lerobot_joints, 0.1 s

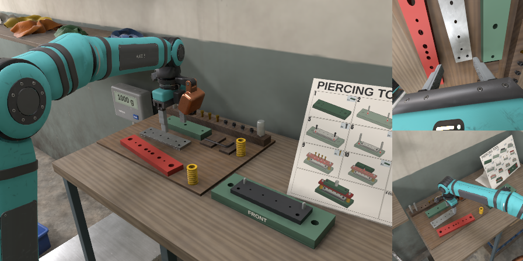R joints -1 12 91 0 78 108, 772 13 94, 0 0 -100, 96 -29 0, 71. Base. Camera -111 -486 572, 81 39 -45, 40 -91 -6
{"j1.pos": -1.1, "j2.pos": 11.6, "j3.pos": 90.7, "j4.pos": -0.2, "j5.pos": 77.8, "j6.pos": 108.0, "grip.pos": 64, "forward.pos": 0.0, "left.pos": 0.0, "turn_left.pos": 0.0}

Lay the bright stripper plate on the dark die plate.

{"j1.pos": -4.6, "j2.pos": 14.3, "j3.pos": 87.4, "j4.pos": 0.1, "j5.pos": 78.2, "j6.pos": 111.4, "grip.pos": 64, "forward.pos": 0.2, "left.pos": 0.0, "turn_left.pos": 0.0}
